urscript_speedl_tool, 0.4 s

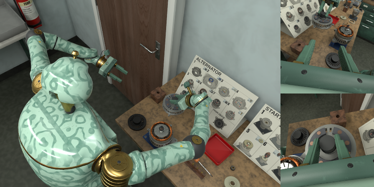R 157 1085 780, -52 66 54, 72 0 70, 34. L -128 1012 890, 83 37 -43, -46 1 -89, 54. Base. Camera 1283, -2 80 60, 100 3 0

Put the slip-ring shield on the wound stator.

speedl(in_tool([0.055, -0.129, -0.102, 0.54, 0.00, -0.47]), a=5) # right
rq_move(201) # right
speedl(in_tool([0.000, 0.000, 0.000, 0.00, 0.00, 0.00]), a=5) # left
rq_move(129) # left
set_base([0.000, 0.000, 0.000])
